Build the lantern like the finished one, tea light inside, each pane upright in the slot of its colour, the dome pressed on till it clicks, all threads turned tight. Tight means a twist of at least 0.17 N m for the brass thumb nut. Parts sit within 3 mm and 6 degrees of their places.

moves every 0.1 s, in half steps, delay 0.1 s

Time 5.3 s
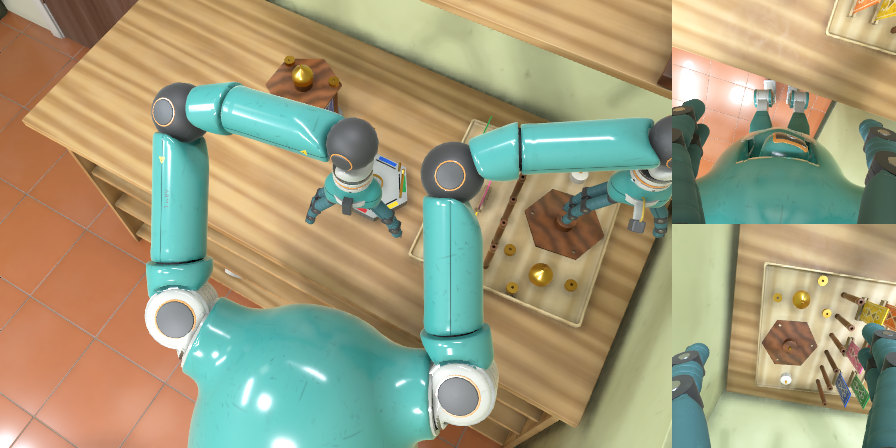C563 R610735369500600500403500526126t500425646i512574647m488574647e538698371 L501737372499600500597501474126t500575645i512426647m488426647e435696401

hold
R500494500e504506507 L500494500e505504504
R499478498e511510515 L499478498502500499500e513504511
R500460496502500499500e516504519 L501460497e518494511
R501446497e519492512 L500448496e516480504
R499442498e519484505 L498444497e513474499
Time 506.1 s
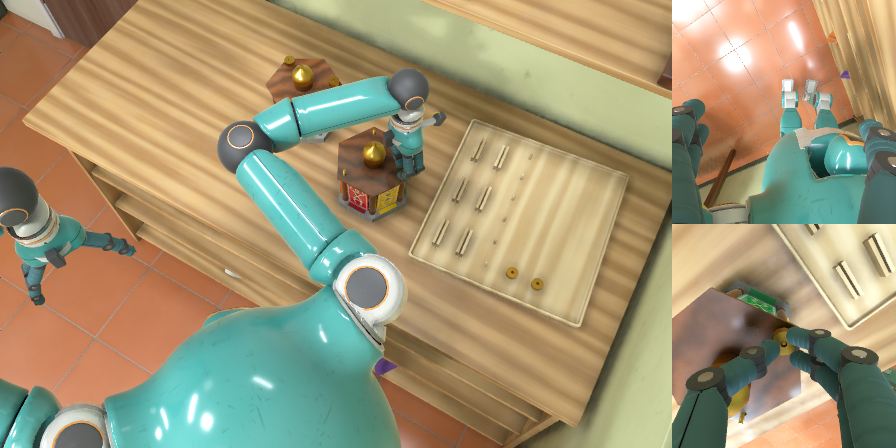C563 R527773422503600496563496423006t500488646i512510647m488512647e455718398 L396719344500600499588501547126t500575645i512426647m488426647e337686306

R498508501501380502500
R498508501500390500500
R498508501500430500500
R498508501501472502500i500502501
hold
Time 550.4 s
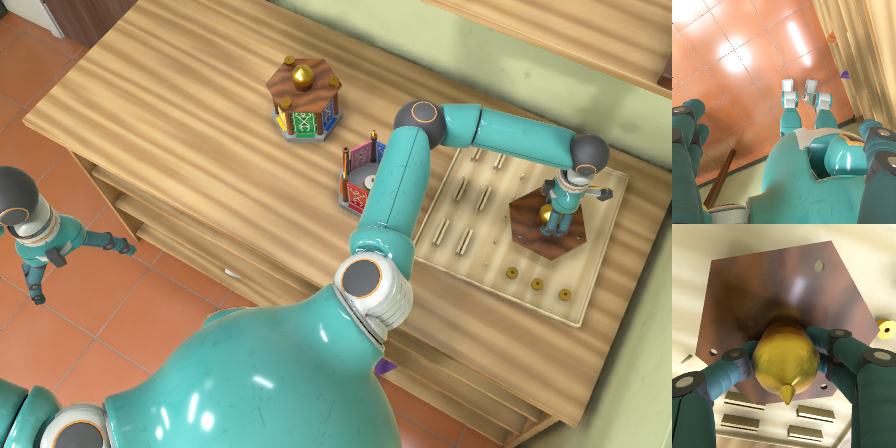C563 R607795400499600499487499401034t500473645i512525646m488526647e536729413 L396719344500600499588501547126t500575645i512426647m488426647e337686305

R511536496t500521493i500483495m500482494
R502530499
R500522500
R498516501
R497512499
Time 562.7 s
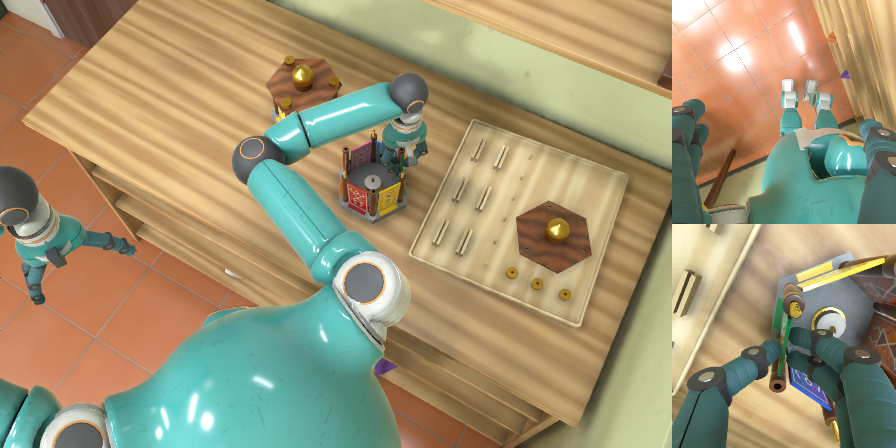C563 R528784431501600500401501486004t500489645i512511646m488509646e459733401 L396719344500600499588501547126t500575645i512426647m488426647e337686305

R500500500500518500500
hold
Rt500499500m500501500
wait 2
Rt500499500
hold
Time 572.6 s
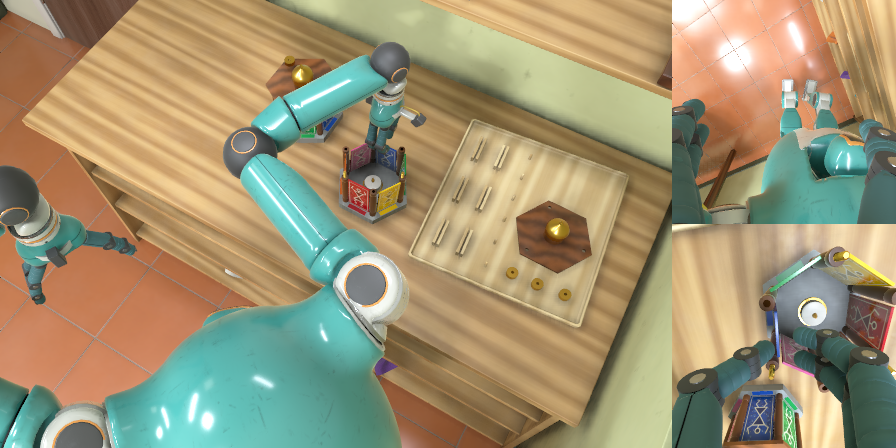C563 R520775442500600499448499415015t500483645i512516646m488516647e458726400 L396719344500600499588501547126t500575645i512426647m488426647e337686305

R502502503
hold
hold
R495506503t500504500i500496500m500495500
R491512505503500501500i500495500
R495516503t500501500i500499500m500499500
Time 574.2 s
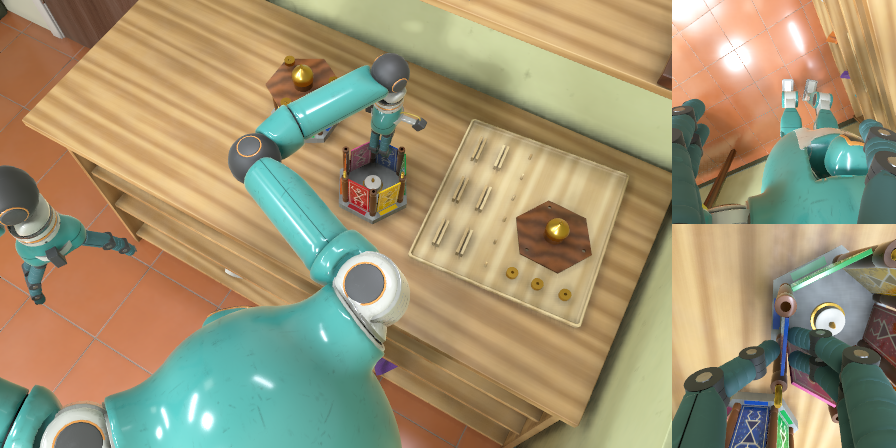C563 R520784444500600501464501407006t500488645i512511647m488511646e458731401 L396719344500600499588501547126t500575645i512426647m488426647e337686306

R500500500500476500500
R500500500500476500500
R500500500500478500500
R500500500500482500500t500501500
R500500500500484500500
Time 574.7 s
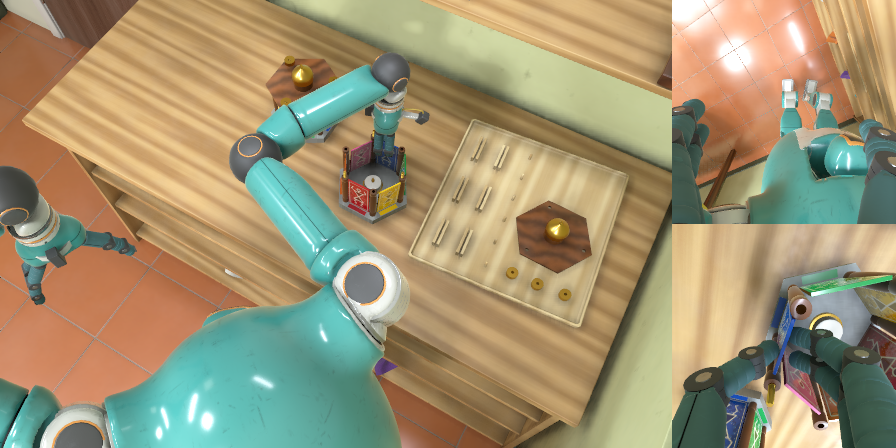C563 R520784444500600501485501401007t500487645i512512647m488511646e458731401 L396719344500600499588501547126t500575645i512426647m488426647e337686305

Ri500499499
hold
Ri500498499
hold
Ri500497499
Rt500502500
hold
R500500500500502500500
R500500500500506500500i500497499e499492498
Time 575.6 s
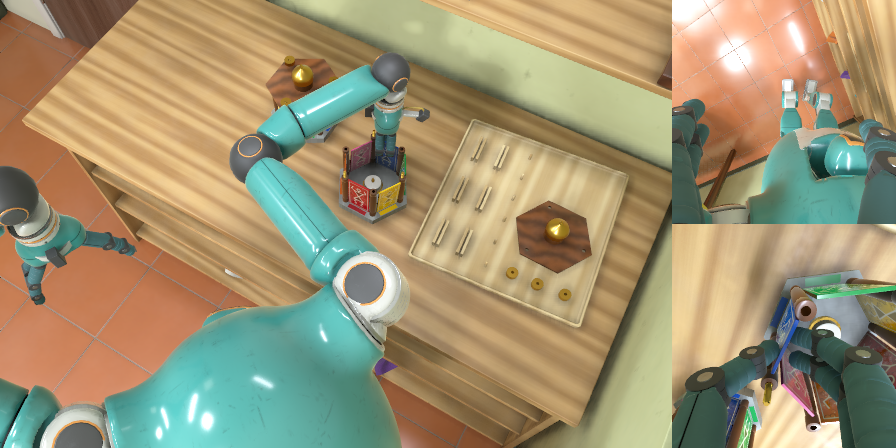C563 R520784444500600501490501401007t500488646i512512647m488511646e458731401 L396719344500600499588501547126t500575645i512426647m488426647e337686305

R500500500500510500500i500496499
R500500500500510500500
R500502500500508500500t500501499
R500500500500508500500
R500498500500510500500
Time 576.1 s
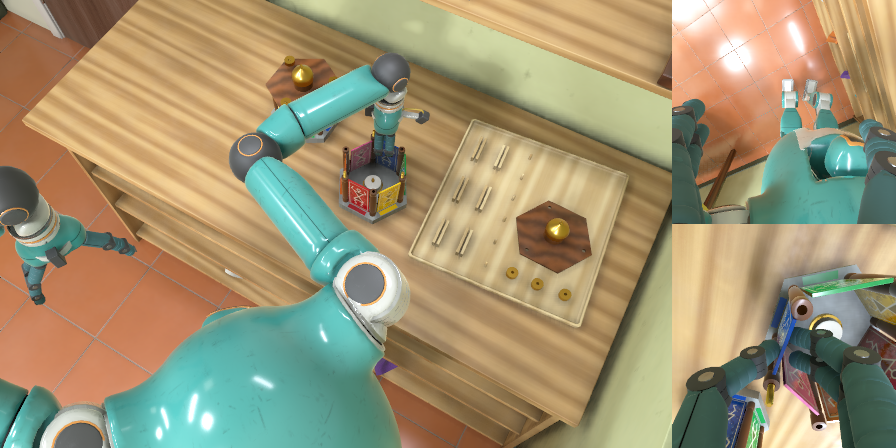C563 R520784444500600501481501402006t500488646i512511647m488511646e458730401 L396719344500600499588501547126t500575645i512426647m488426647e337686305

R500500500500510500500
R500500500500510500500
R500500500500510500500
R500500500500512500500
R500500500500516500500
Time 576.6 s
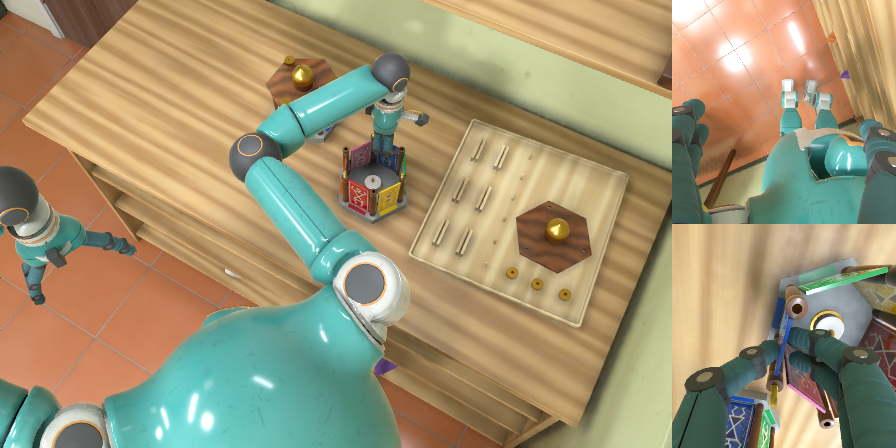C563 R520784444500600501472501404005t500488645i512510646m488511646e458730401 L396719344500600499588501547126t500575645i512426647m488426647e337686305

R501500502500520500500
R501500502500520500500
R500500500500512500500i500499500
Ri500501500
Rt500499500i500502500
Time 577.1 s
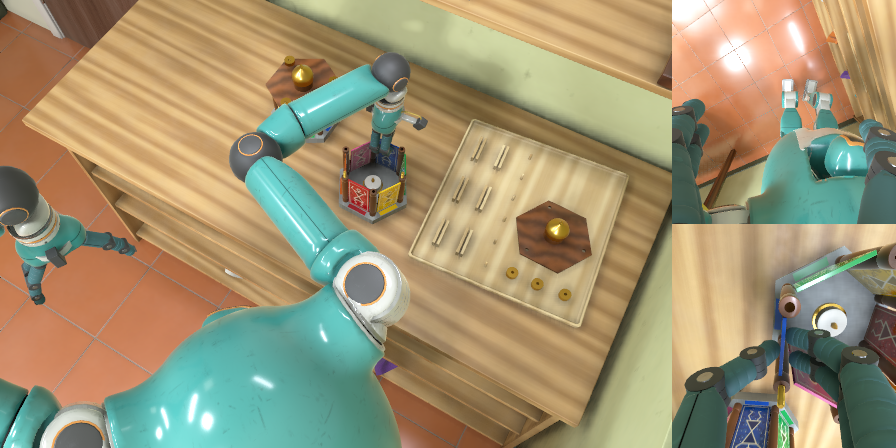C563 R520784444500600501459501409005t500488645i512509646m488511646e458730401 L396719344500600499588501547126t500575645i512426647m488426647e337686305

R500500500500500500500
Rt500495500i500506500m500504500
Rt500495500m500505500
hold
R500498500
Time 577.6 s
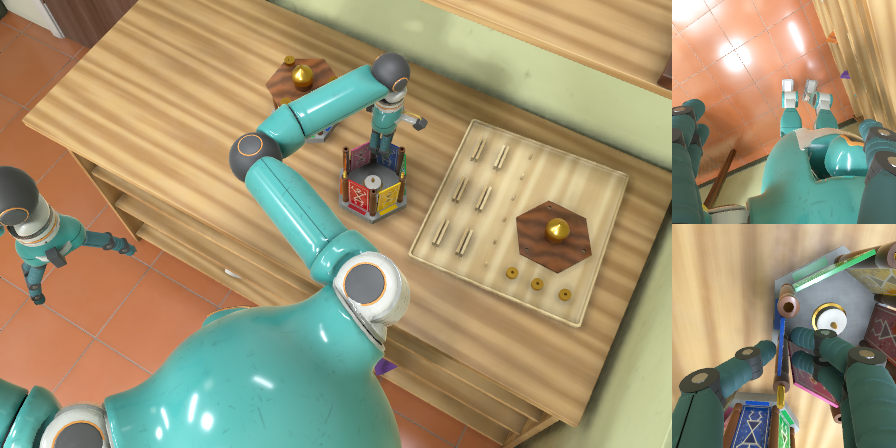C563 R520784444500600501459501409015t500483645i512515646m488516646e458730401 L396719344500600499588501547126t500575645i512426647m488426647e337686305

hold
R500492500
R500484500
R500474500
R500468500500498500500
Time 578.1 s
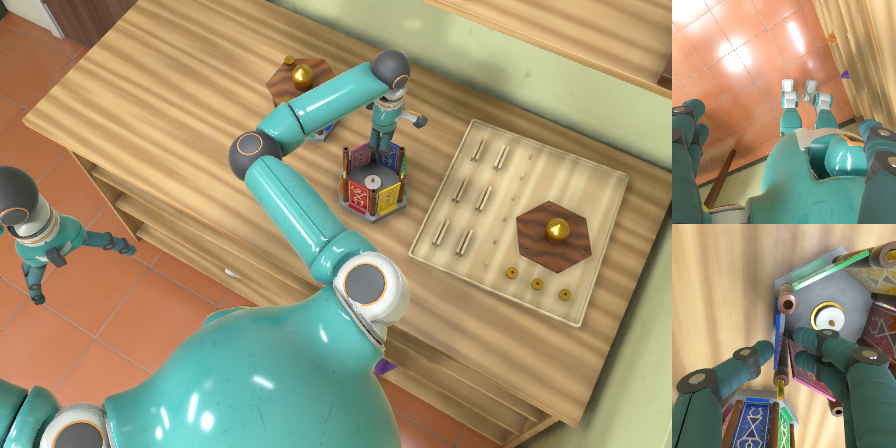C563 R520780444500600501459501409016t500483645i512516646m488516646e458728401 L396719344500600499588501547126t500575645i512426647m488426647e337686305

R498468501500488500500
R496470500500472500500
R487466501500456500500
R478462499500444500500
R467472496497438499500
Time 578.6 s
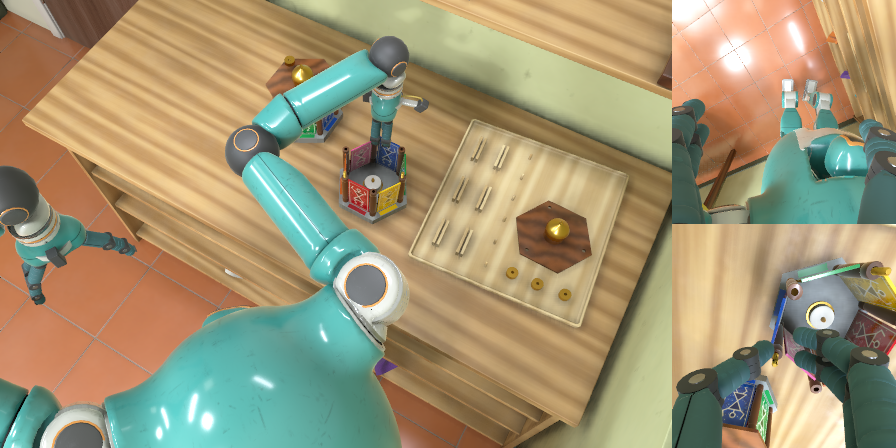C563 R516770444500600501494501400016t500483645i512516646m488516646e457723400 L396719344500600499588501547126t500575645i512426647m488426647e337686305

R460488495499440498500
R460510495500440500500
R466526497500442500500
R476530498500452500500e482510485
R483522498500468500500
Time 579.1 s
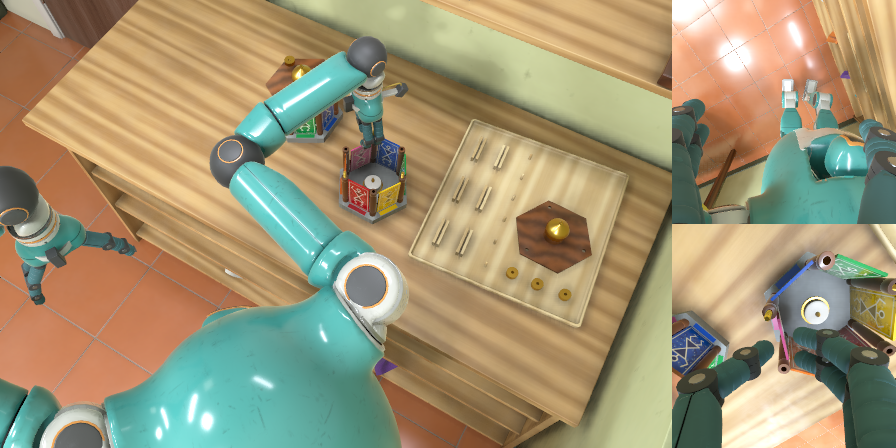C563 R508774443500600500541500409016t500483645i512516646m488516646e451725394 L396719344500600499588501547126t500575645i512426647m488426647e337686305

R490512499500484500500
R497504499500494500500
hold
hold
R499508503
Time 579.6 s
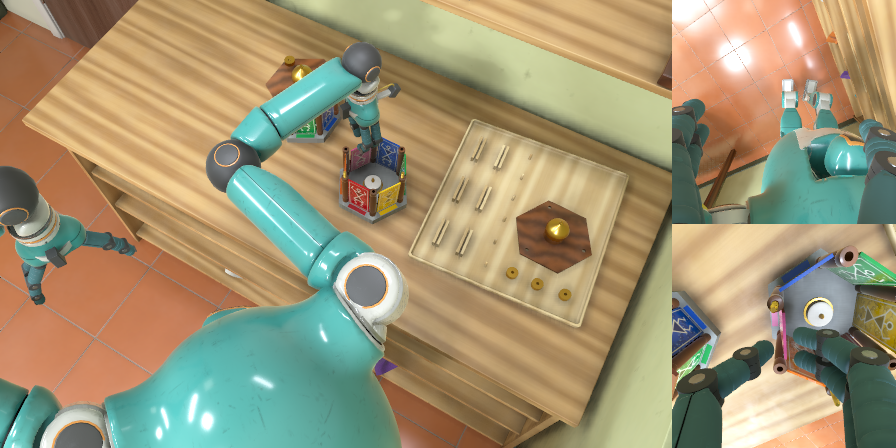C563 R507776443500600500548500412016t500483645i512516646m488516646e450725393 L396719344500600499588501547126t500575645i512426647m488426647e337686305

R498516504
R498528504
R499536503500502500500
R499532503
R499520503
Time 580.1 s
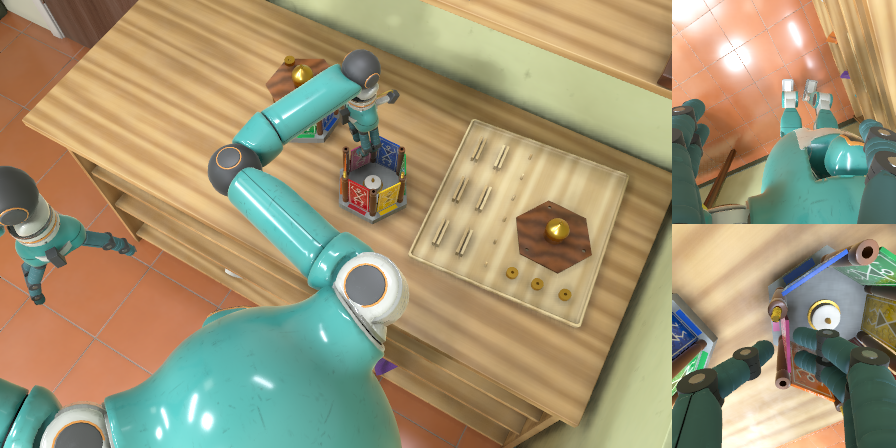C563 R506783444500600500547500412016t500483645i512516646m488516646e450729394 L396719344500600499588501547126t500575645i512426647m488426647e337686305

R499510503
R498504504
R498500504
R498500504
hold
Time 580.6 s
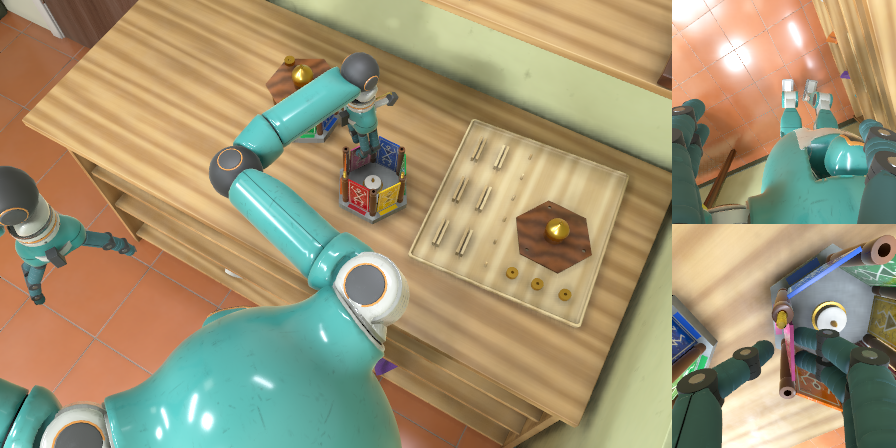C563 R506784445500600500547500412016t500483645i512516646m488516646e450730394 L396719344500600499588501547126t500575645i512426647m488426647e337686305

hold
R498500501
R499500503
hold
hold
hold
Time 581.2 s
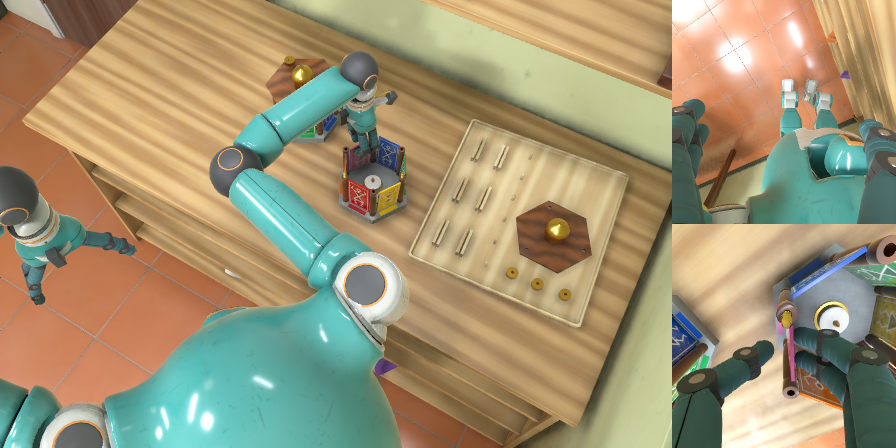C563 R506784445500600500547500412016t500483645i512516646m488516646e451730394 L396719344500600499588501547126t500575645i512426647m488426647e337686305

hold
hold
R498500501
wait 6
R498500501
hold
hold
hold
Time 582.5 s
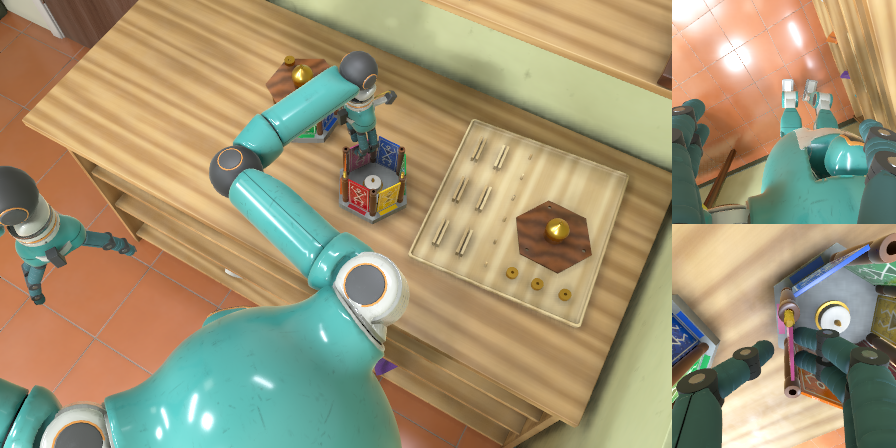C563 R505784445500600500547500412016t500483645i512516646m488516646e450730394 L396719344500600499588501547126t500575645i512426647m488426647e337686305

hold
hold
hold
hold
hold
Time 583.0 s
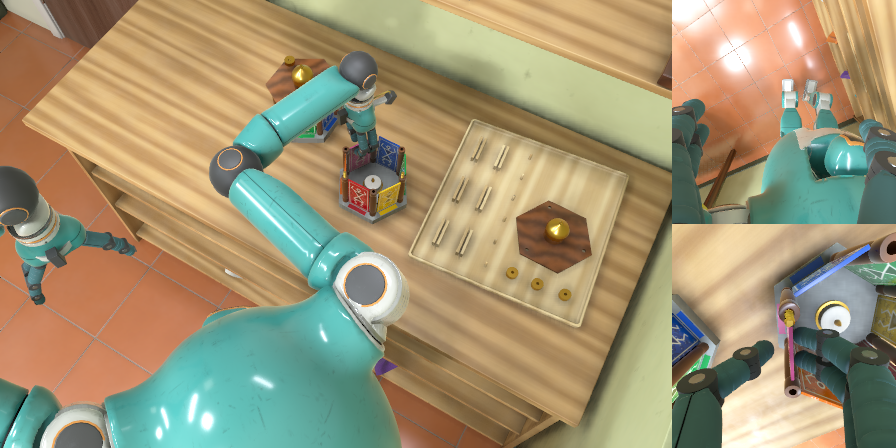C563 R505784445500600500547500412016t500483645i512516646m488516646e450730394 L396719344500600499588501547126t500575645i512426647m488426647e337686305

hold
hold
hold
hold
hold
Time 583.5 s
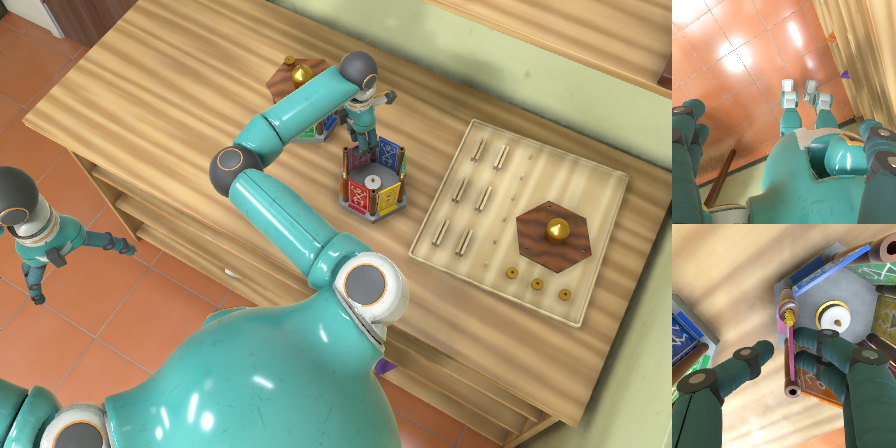C563 R505784445500600500547500412016t500483645i512516646m488516646e450730394 L396719344500600499588501547126t500575645i512426647m488426647e337686305

hold
hold
hold
hold
hold
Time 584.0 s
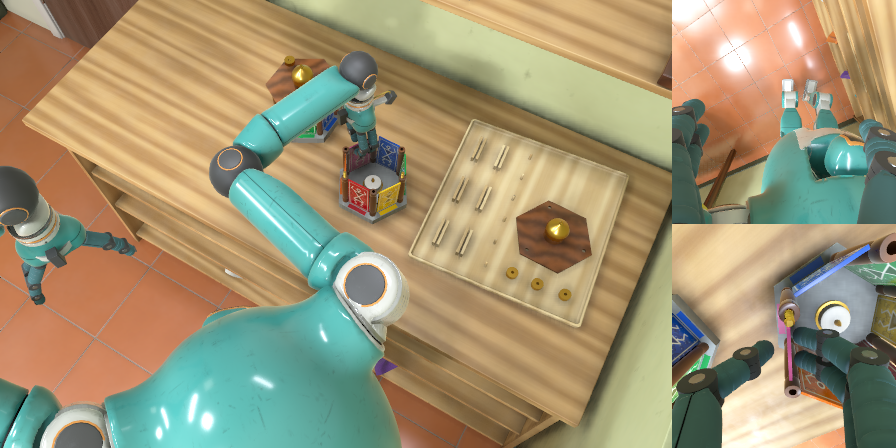C563 R505784445500600500547500412016t500483645i512516646m488516646e450730394 L396719344500600499588501547126t500575645i512426647m488426647e337686305

hold
hold
hold
hold
hold
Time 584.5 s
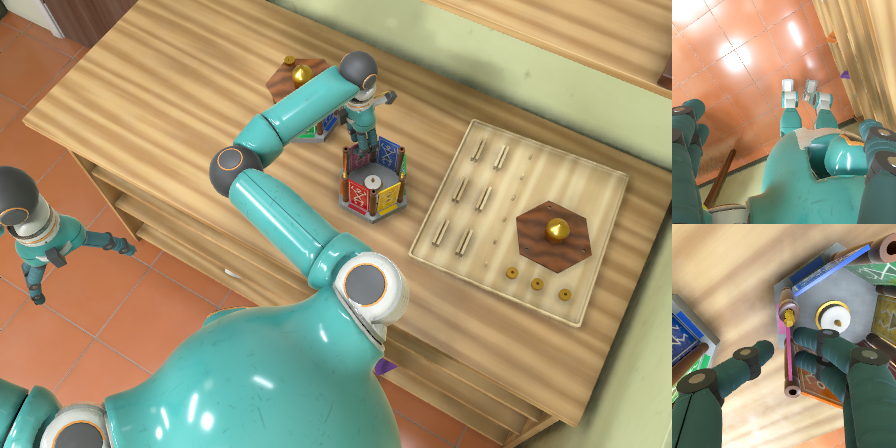C563 R505784445500600500547500412016t500483645i512516646m488516646e450730394 L396719344500600499588501547126t500575645i512426647m488426647e337686305

hold
hold
hold
hold
hold
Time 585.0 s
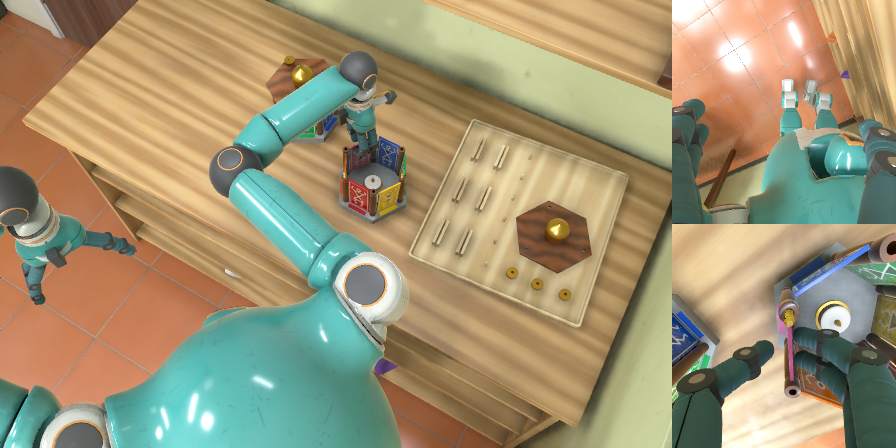C563 R505784445500600500547500412016t500483645i512516646m488516646e450730394 L396719344500600499588501547126t500575645i512426647m488426647e337686305

R501500502
hold
R499500503
hold
R499500503
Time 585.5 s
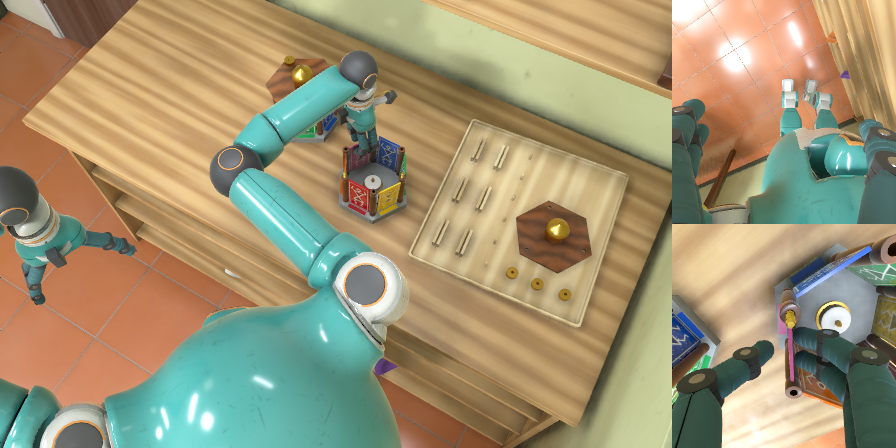C563 R505784446500600500547500412016t500483645i512516646m488516646e451730394 L396719344500600499588501547126t500575645i512426647m488426647e337686305

R498500504
R498500504
hold
R500498500500498500500
hold
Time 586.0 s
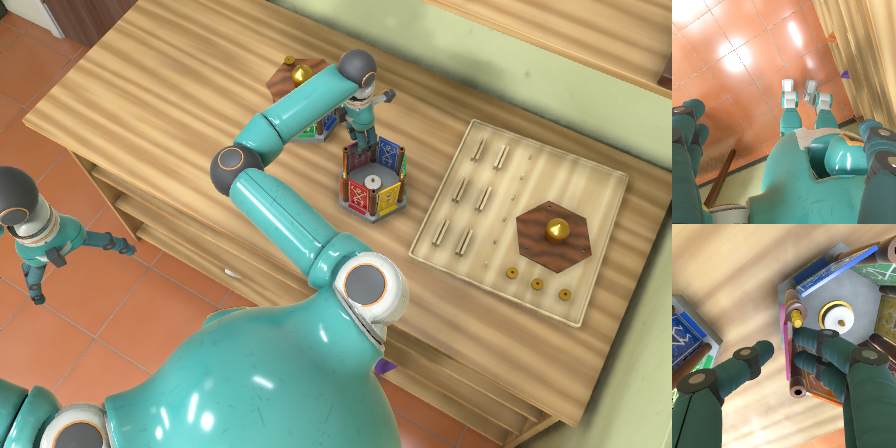C563 R505784446500600500547500412016t500483645i512516646m488516646e451730394 L396719344500600499588501547126t500575645i512426647m488426647e337686305

R502500496
R505500493
R504500491
R503500494
R501500495
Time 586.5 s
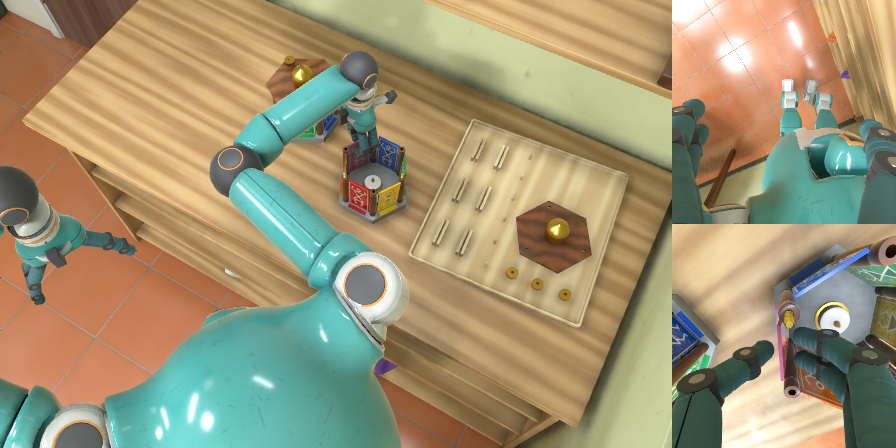C563 R506784445500600500548500412016t500483645i512516646m488516646e450730394 L396719344500600499588501547126t500575645i512426647m488426647e337686305

R502500496
R502500496
hold
R501500497
R501500497
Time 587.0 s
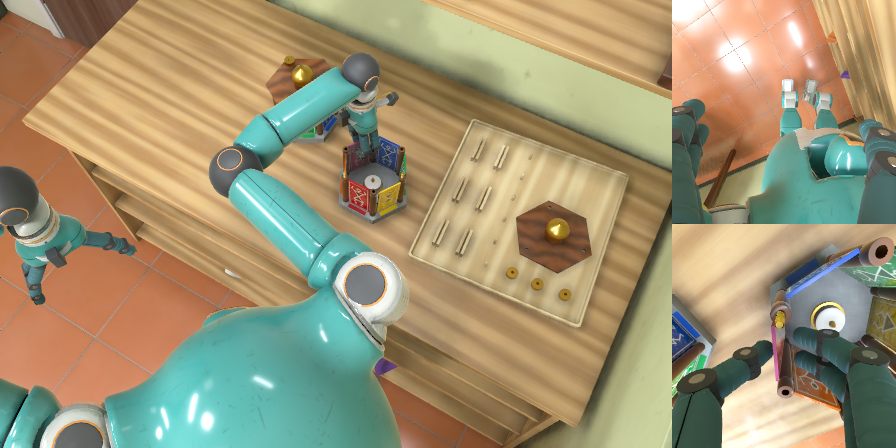C563 R506784444500600500548500412016t500483645i512516646m488516646e450730394 L396719344500600499588501547126t500575645i512426647m488426647e337686305

R501500497
hold
hold
R502500499
hold
hold
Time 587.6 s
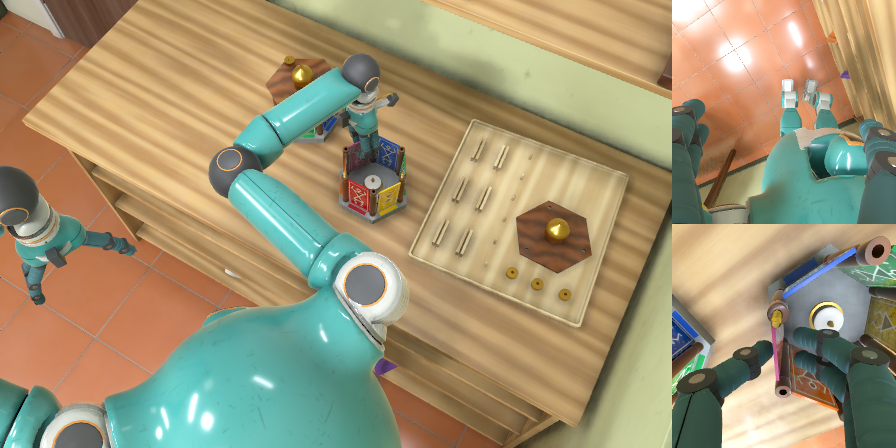C563 R506784443500600500548500412016t500483645i512516646m488516646e450730393 L396719344500600499588501547126t500575645i512426647m488426647e337686305

hold
hold
R501500497
hold
hold
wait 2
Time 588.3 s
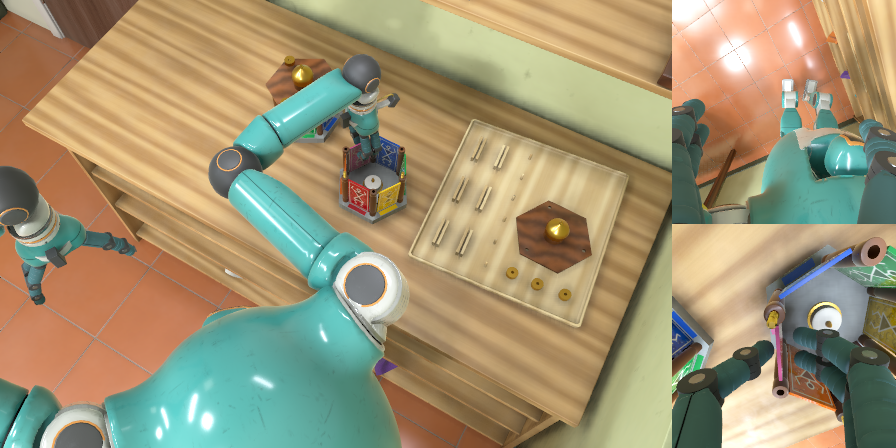C563 R506784443500600500548500412016t500483645i512516646m488516646e450730393 L396719344500600499588501547126t500575645i512426647m488426647e337686305

hold
hold
hold
hold
hold
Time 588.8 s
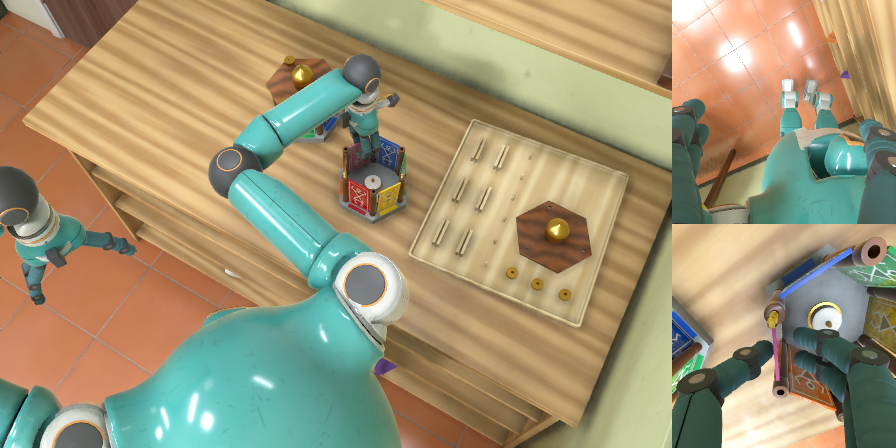C563 R506784443500600500548500412016t500483645i512516646m488516646e450730393 L396719344500600499588501547126t500575645i512426647m488426647e337686305

hold
hold
hold
hold
R499500503
R496500505
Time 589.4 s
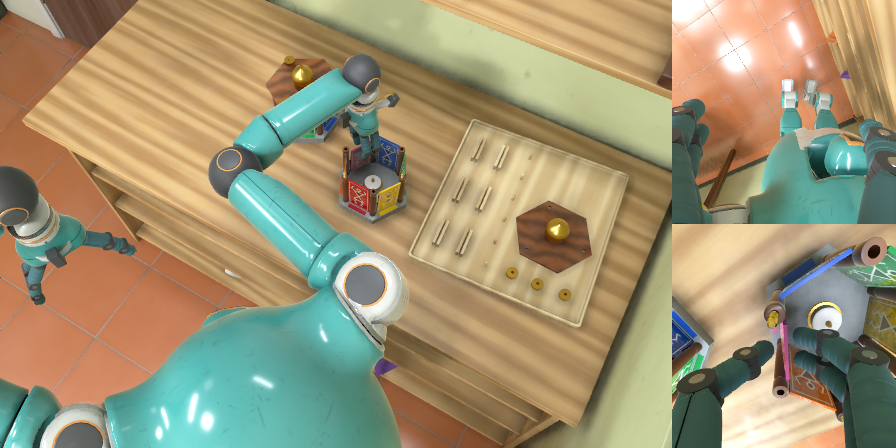C563 R506784443500600500548500412016t500483645i512516646m488516646e450730393 L396719344500600499588501547126t500575645i512426647m488426647e337686305

R497500506
R497500506
R497500506
R497500506
R497500506
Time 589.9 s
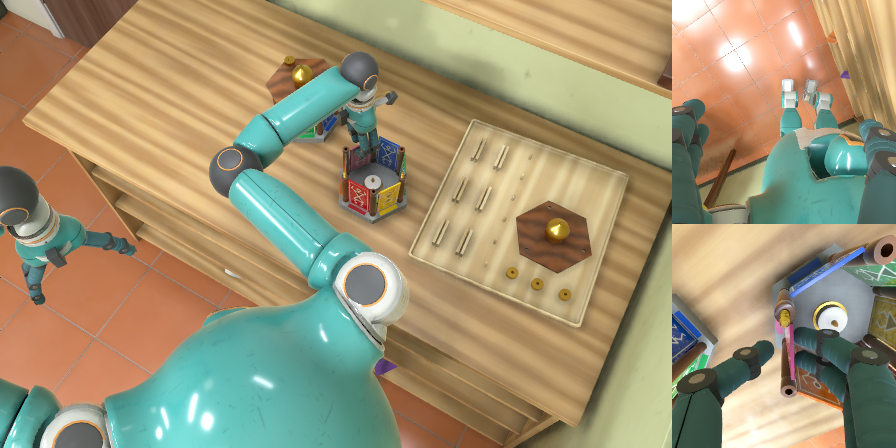C563 R505784445500600500548500412016t500483645i512516646m488516646e450730394 L396719344500600499588501547126t500575645i512426647m488426647e337686305

R497500506
R497500506
R496500505
R496500505
R498500504
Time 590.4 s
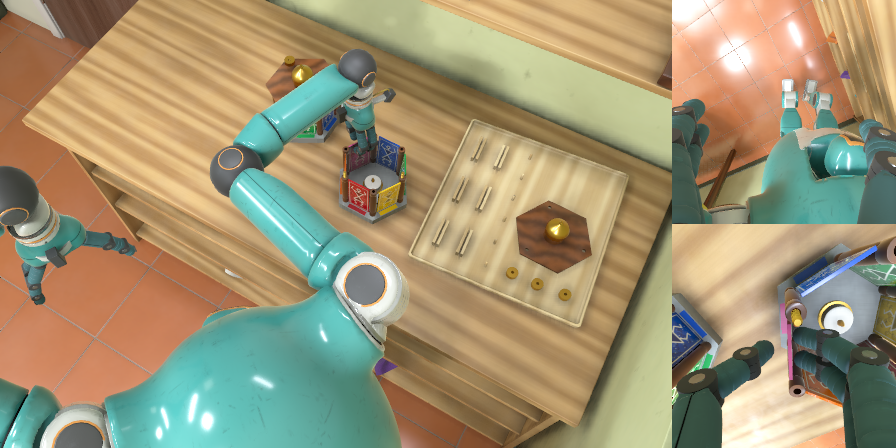C563 R504784446500600500548500412016t500483645i512516646m488516646e451730394 L396719344500600499588501547126t500575645i512426647m488426647e337686305

R499500503
R499500503
hold
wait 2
R502500499
R504500495
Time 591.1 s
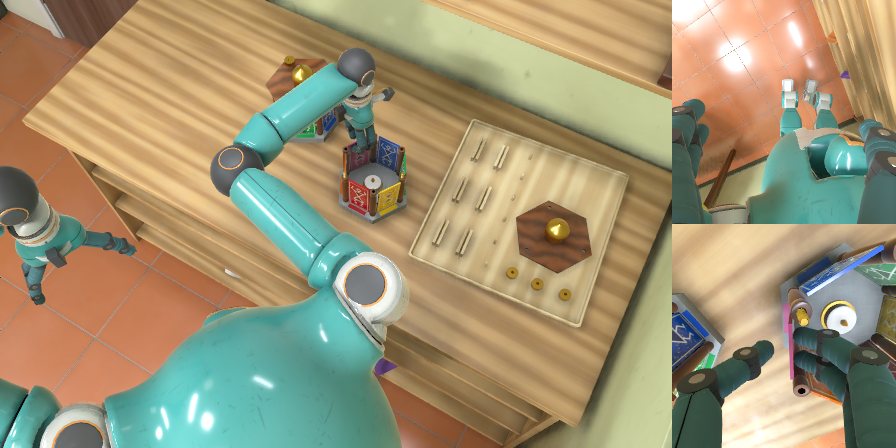C563 R504784447500600500548500412016t500483645i512516646m488516646e451730394 L396719344500600499588501547126t500575645i512426647m488426647e337686305

R506500490
R505500488
R504500491
R503500494
R504500495
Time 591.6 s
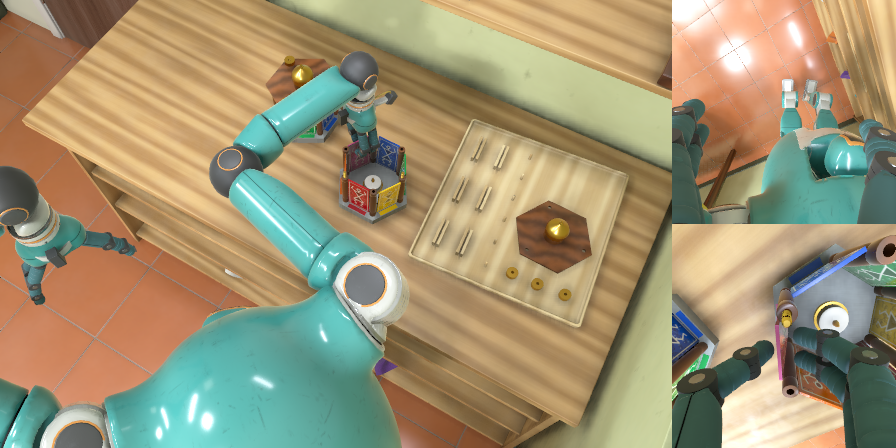C563 R506784445500600500548500412016t500483645i512516646m488516646e450730394 L396719344500600499588501547126t500575645i512426647m488426647e337686305

R502500496
R501500497
R501500497
R501500497
R501500497
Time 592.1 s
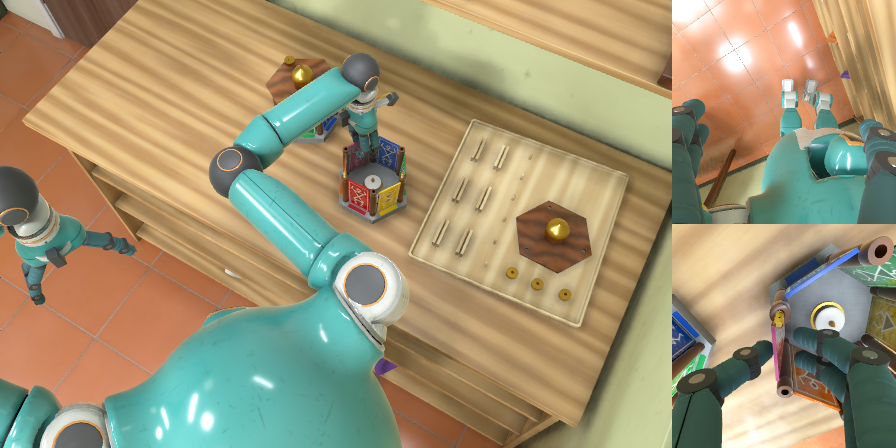C563 R506784444500600500548500412016t500483645i512516646m488516646e450730393 L396719344500600499588501547126t500575645i512426647m488426647e337686305

hold
R502500499
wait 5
R501500497
hold
hold
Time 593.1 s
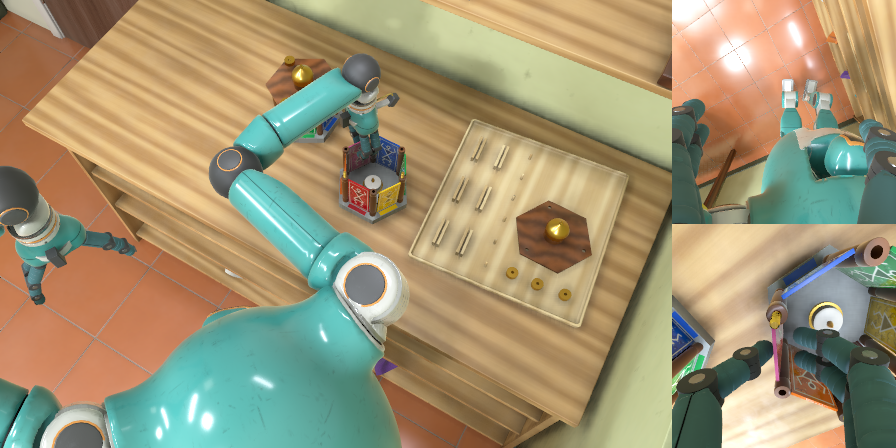C563 R506784443500600500548500412016t500483645i512516646m488516646e450730393 L396719344500600499588501547126t500575645i512426647m488426647e337686305

hold
hold
hold
hold
hold
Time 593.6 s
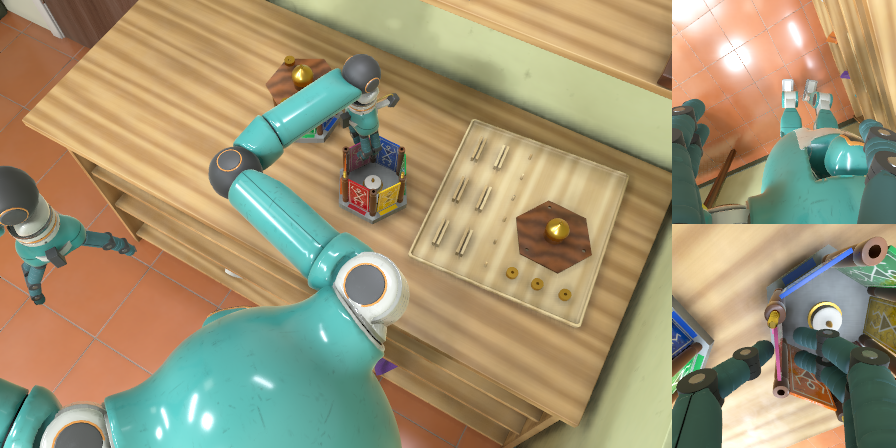C563 R506784443500600500548500412016t500483645i512516646m488516646e450730393 L396719344500600499588501547126t500575645i512426647m488426647e337686305

hold
hold
hold
hold
hold
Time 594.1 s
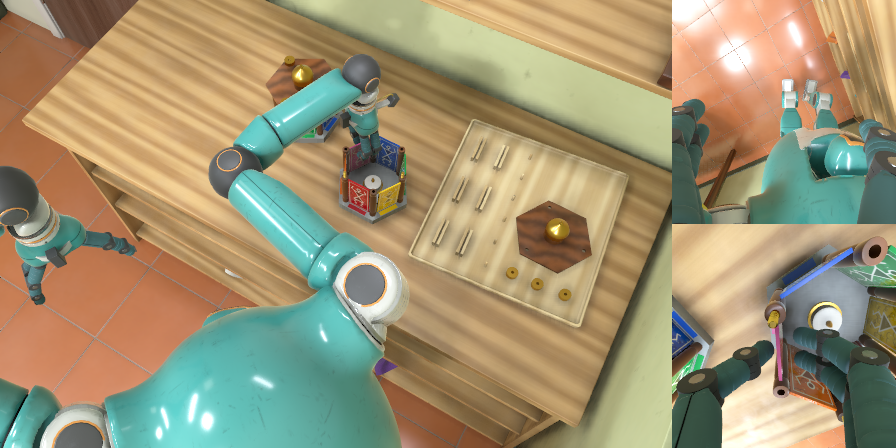C563 R506784443500600500548500412016t500483645i512516646m488516646e450730393 L396719344500600499588501547126t500575645i512426647m488426647e337686305

hold
hold
hold
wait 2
R500496500
R499490503
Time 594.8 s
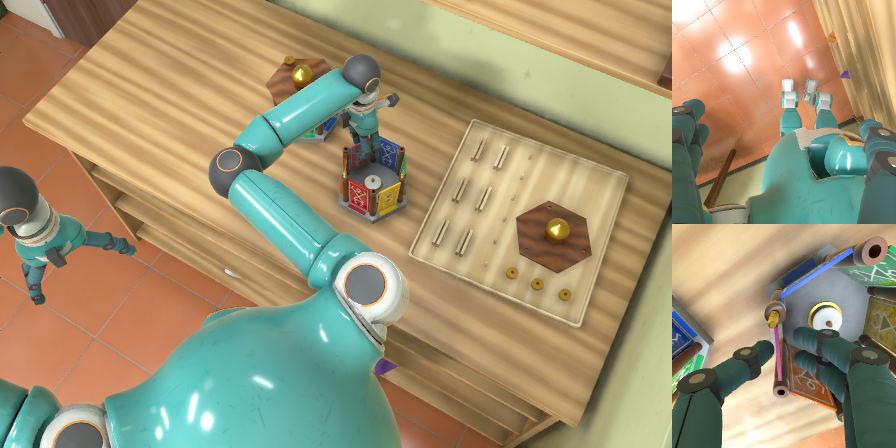C563 R506784443500600500548500412016t500483645i512516646m488516646e450730393 L396719344500600499588501547126t500575645i512426647m488426647e337686305

R499478503
R499470503500502500500
R503468501500514500500
R509470499498532501500
R520464502501552502500
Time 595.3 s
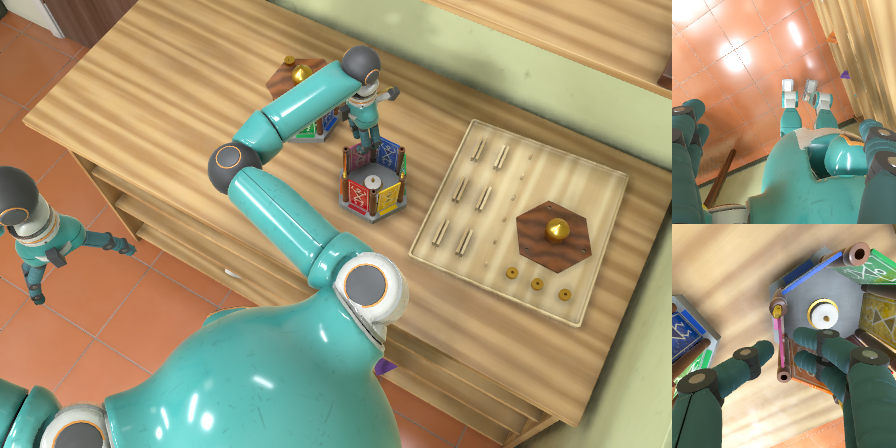C563 R507777443500600500541500409016t500483645i512516646m488516646e451726394 L396719344500600499588501547126t500575645i512426647m488426647e337686305

R532460503500564500500
R539474500500566500500
R542496501500564500500
R542520501500568500500e525506520
R538536501500570500500
